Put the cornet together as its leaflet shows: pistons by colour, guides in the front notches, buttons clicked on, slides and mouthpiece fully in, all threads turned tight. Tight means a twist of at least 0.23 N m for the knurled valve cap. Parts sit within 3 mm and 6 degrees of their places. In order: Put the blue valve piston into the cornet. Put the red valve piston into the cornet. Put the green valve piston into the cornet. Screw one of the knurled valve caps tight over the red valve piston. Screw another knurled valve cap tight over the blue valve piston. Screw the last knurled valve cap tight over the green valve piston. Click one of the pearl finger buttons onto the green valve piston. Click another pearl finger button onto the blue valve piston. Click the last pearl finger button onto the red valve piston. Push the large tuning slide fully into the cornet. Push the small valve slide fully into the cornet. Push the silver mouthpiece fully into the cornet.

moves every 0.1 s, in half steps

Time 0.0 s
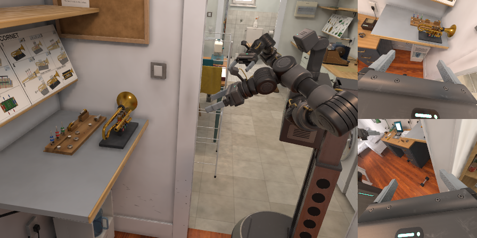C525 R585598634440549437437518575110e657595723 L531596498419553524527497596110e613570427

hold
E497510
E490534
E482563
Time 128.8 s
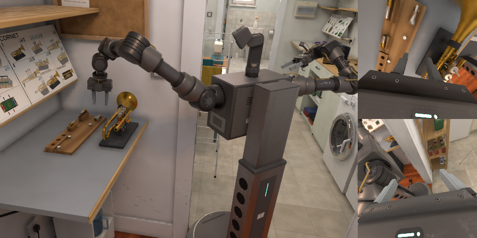C525 R662598658414549489498518598110e738602607 L404634575491599508599508511046e457552526

L414574530516426505500
L422584527518428503500
L435590520518428503500
L453588515520430501500
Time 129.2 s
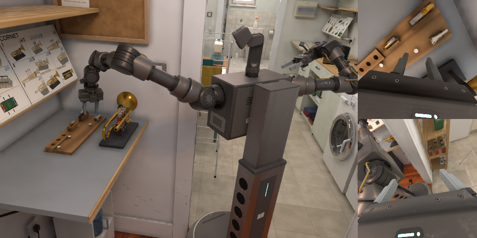C525 R662598658414549489498518598110e738602607 L390650580484598513583506556046e448565531

L473576510518438501500
L486560507516450501500
L496536504510470501500
hold
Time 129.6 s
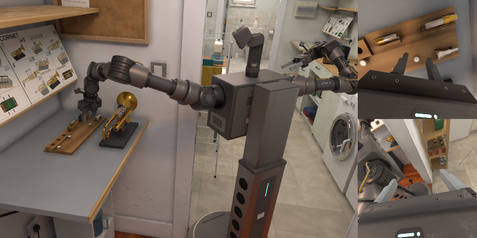C525 R662598657414549489498518598110e738602608 L387661581480597517563500578046e444575528

hold
hold
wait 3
L502514498498500500483
L502526498
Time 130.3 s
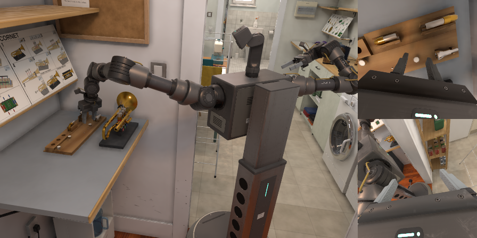C525 R662598657414549489498518598110e738601608 L387661581480597516563500578046e444575528

L502532498
L500524498
hold
hold
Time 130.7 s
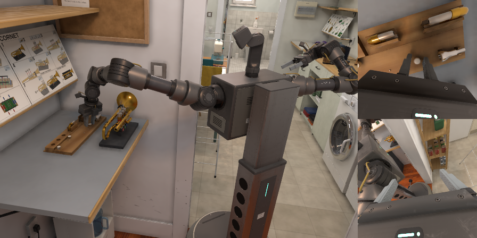C525 R662598657414549489498518598110e738602608 L387666581480597516563500578029e443577528

hold
L500500500500500500471
L500500500
hold
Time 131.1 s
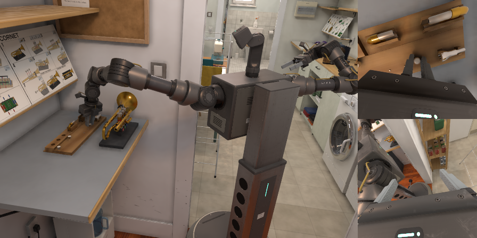C525 R663598658414549489498519598110e738601607 L388666581480597516563500578016e443577528

hold
hold
hold
hold
L510472497500504500500
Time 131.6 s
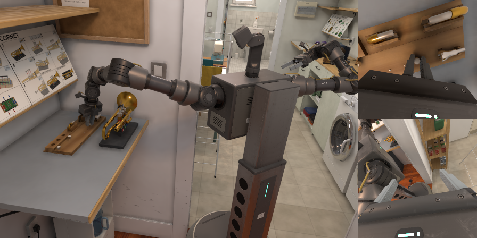C525 R662598658414549489498518598110e738602608 L388666581480597516563500578016e443577528

L524444492500508500500
L545418487500514500500e523470454
L567412480500516498500
L579414475500516498500
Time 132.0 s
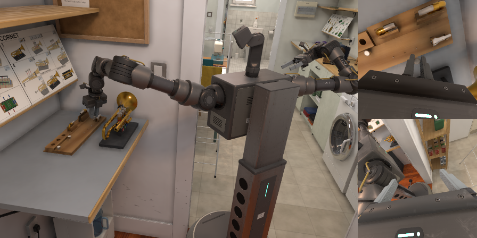C525 R662598658414549489498519598110e738601608 L397651578481597518569500572016e447573519

L584418472498516498500
L586422472498518500500e546458443
L588424472498518500500e557446446
L592426470500518498500e567438449
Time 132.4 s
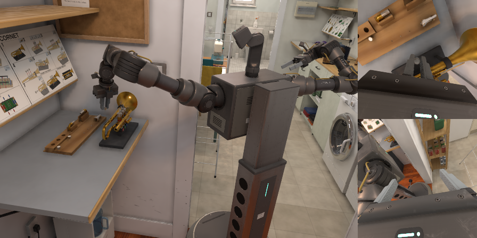C525 R662598657414549489498518598110e738601607 L413636573483597520577501564016e455565508

L594430468500516498500e571438451
L592438468500516498500e567452451
L586454472500516498500
L563486480500514498500
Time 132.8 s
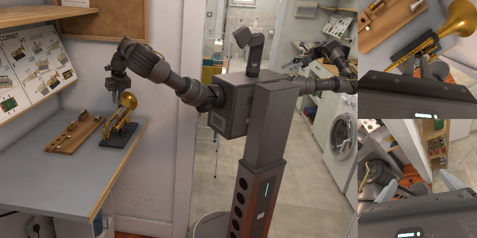C525 R663598657414549489498519598110e738601607 L430625567485597521583501555016e468557498

L539510487500512498500
L518518495
hold
hold
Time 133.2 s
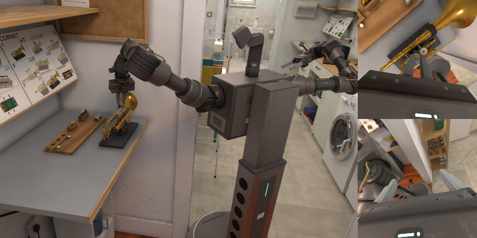C525 R662598657414549489498518598110e738601607 L433628566487597522585500552016e469558494

hold
L500500500
hold
hold
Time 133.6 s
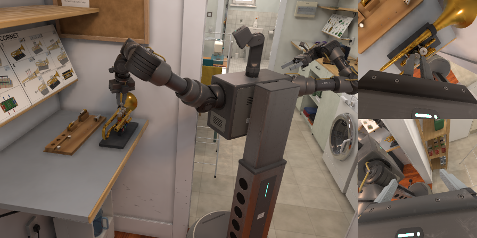C525 R662598657414549489498518598110e738601607 L433628566487597522585500552016e469558494

hold
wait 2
L500498502
L496500502
L496504502500502500500
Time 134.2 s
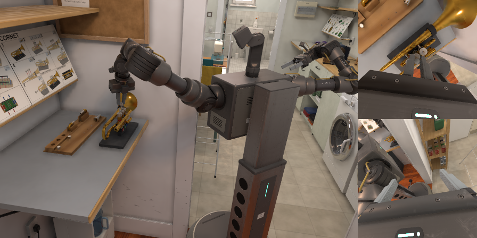C525 R662598657414549489498518598110e738601607 L433628566487597522585500552016e469558495

L498508502
L500510500
L500508500
L500506500
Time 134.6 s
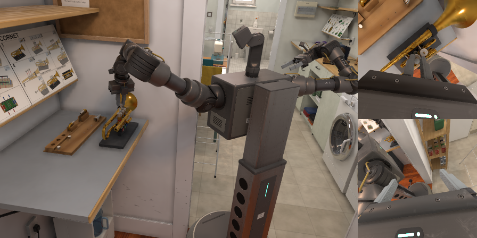C525 R662598657414549489498518598110e738601607 L433629566487597522586500551016e468559495

L500504500
hold
hold
L500506500
L500512502
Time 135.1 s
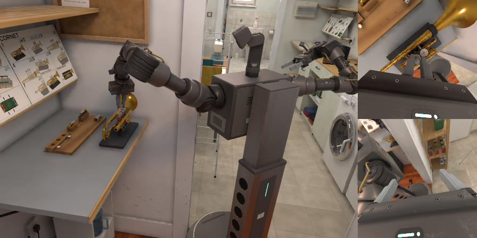C525 R663598657414549489498518598110e738601607 L433630566487597522586500551016e468560494

L500516502
L498520502
L496524502
L496526502
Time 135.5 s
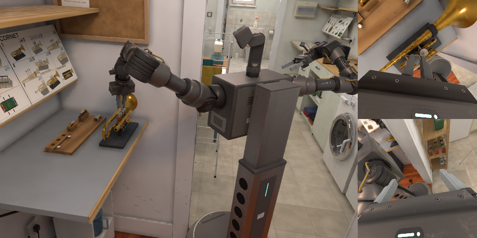C525 R663598657414549489498518598110e738601607 L433631566486596522586500551016e468560494

hold
hold
hold
L498508500
L498500498498502500500
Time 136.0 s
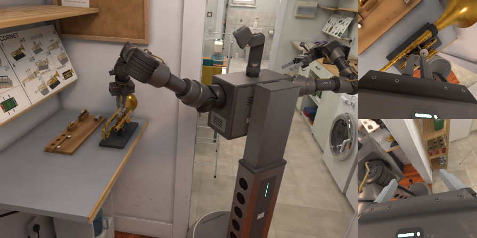C525 R663598657414549489498518598110e738601607 L433631566486597522586500551016e467561494

L500496500500516500500
L502494500500530500500
L502492500500540500500
L502492500500538500500
